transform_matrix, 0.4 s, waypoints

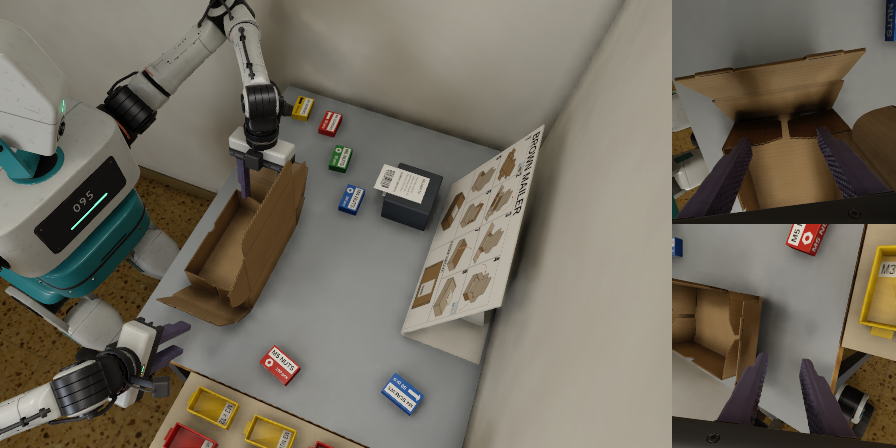R 436 -112 93, -7 58 -81, 9 -80 -59, 38. L 390 244 80, 3 -18 -98, 99 11 1, 77. Base. Camera 823 -247 1010, -24 47 -85, 87 49 3
right matrix: 0.993 0.094 -0.067 0.436 0.116 -0.803 0.584 -0.112 0.001 -0.588 -0.809 0.093; gripper: 0.038
left matrix: -0.111 0.993 0.028 0.390 0.977 0.115 -0.179 0.244 -0.181 0.008 -0.983 0.080; gripper: 0.077
base: 0.000 0.000 0.000

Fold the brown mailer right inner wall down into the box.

right matrix: 0.992 0.101 -0.073 0.436 0.125 -0.810 0.573 -0.097 -0.001 -0.578 -0.816 0.092; gripper: 0.044
left matrix: -0.114 0.993 0.014 0.390 0.979 0.114 -0.170 0.247 -0.170 -0.005 -0.985 0.067; gripper: 0.078
